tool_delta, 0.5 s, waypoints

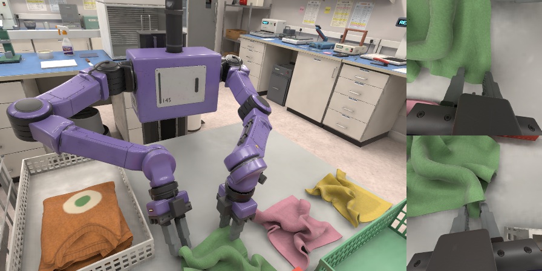R -29 516 344, 32 78 -55, -72 -18 -67, 25. L 96 517 399, -6 100 -4, -50 0 87, 34. Base. Camera 1319, 3 51 86, 100 -5 0

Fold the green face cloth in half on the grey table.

R500501500500500500481 L500500500501500500500 B500500500
